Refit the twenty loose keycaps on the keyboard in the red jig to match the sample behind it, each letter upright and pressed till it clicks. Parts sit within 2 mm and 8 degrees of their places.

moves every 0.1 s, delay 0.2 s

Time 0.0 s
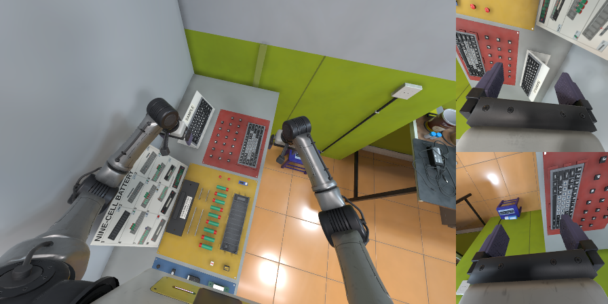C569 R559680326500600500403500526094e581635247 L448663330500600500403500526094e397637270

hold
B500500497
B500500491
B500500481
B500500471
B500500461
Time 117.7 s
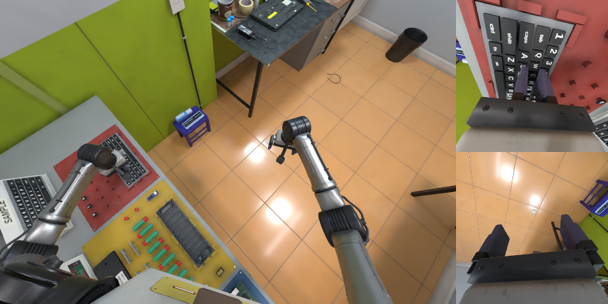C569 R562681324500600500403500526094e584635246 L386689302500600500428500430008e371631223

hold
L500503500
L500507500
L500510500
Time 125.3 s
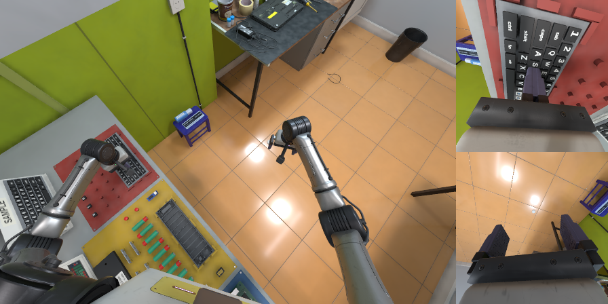C568 R559681326500600500403500525094e582636248 L386689306500600500429500430000e371633227

L500503500
L500507500
L500510500
L501511500
L501512500
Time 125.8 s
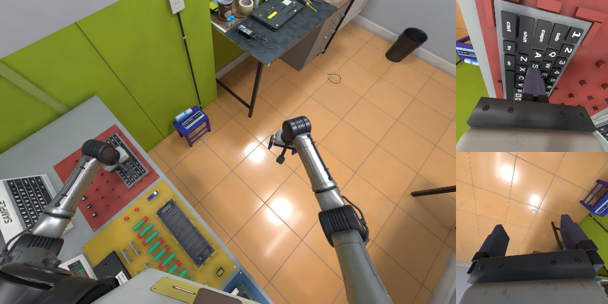C568 R559681326500600500403500525094e582635248 L386690306500600500429500430000e371633227

hold
hold
L500503500
L499494498500500500526e494494498
L492489492
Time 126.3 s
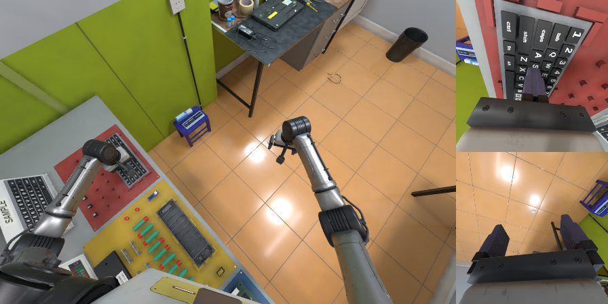C569 R562681324500600500403500526094e584635245 L389690307500600500428500430000e373633227

L481488483
L468492472
L459495463
L453498456
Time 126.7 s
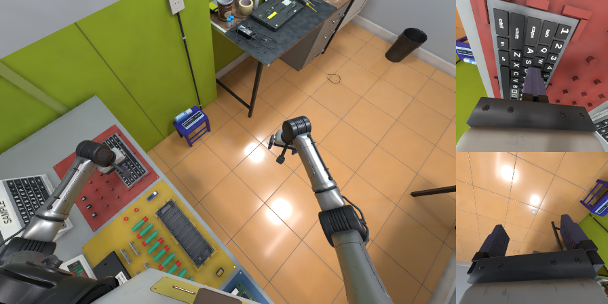C569 R562681324500600500403500526094e584635245 L381686300500600500428500430008e368628220

L450500454
L451501455
L455502459
L465503468
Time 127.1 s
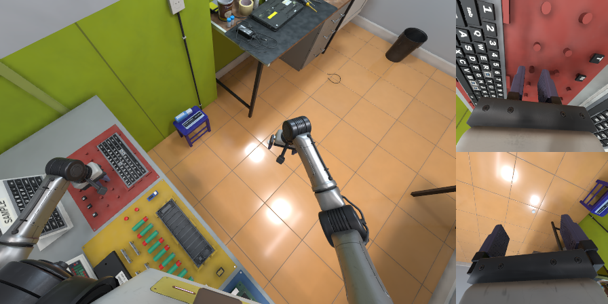C569 R562681324500600500403500526094e584635246 L364685284501600500428500430026e363619202

L475504477
L487504488500500501500
L496504496
hold
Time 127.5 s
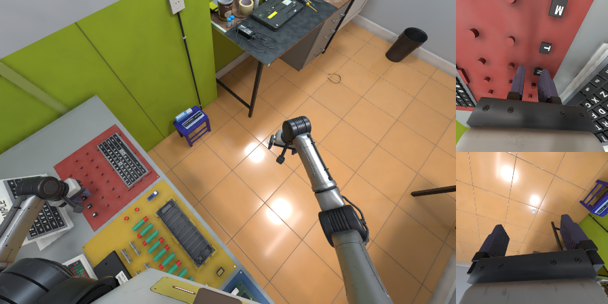C569 R562681324500600500403500526094e584635246 L350687271500600500428500430026e363615194

hold
hold
L500504500
L500507500
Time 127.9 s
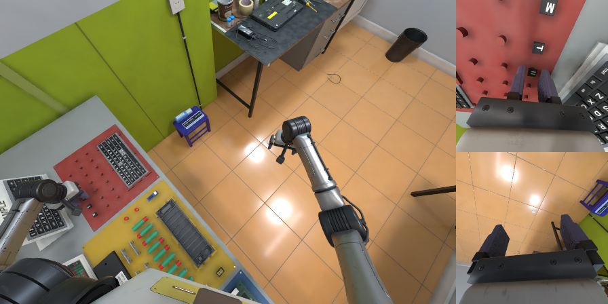C569 R562681324500600500403500526094e584635245 L350687271500600500428500430026e363615194

L500507500
L500504501500500500484
L500502501
L500501500
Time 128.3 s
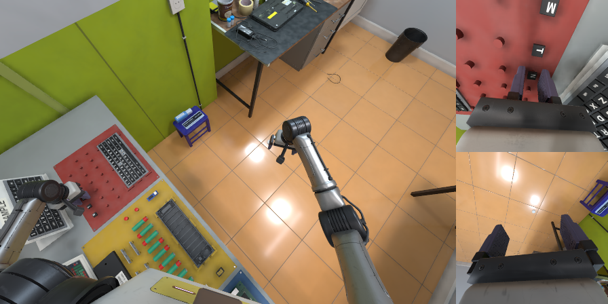C569 R562681324500600500403500526094e584635246 L350690271500600500428500430026e364617195

hold
hold
hold
L500499500
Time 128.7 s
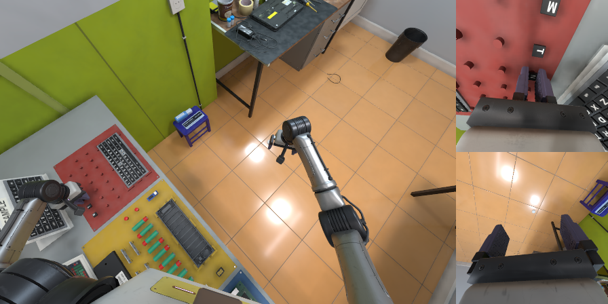C569 R562681324500600500403500526094e584635245 L350690271500600500428500430015e364617195

L500495500500500500494
L501491502
L505490509
L510492518
L518495530
